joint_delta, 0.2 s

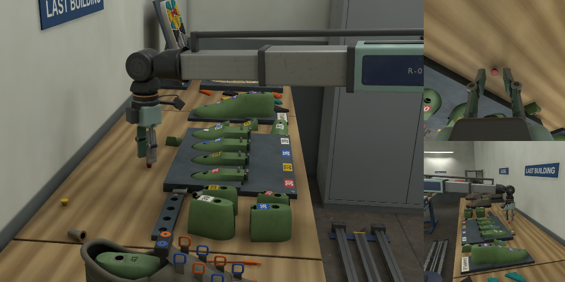R joints 13 86 164 164 0 -86 -53, 816 -176 37, 0 0 -100, 65 -76 0, 34. Torso joints 682. Camera 547 1041 517, 8 -94 -34, -100 -9 2

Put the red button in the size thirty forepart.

R500490500500500510505466
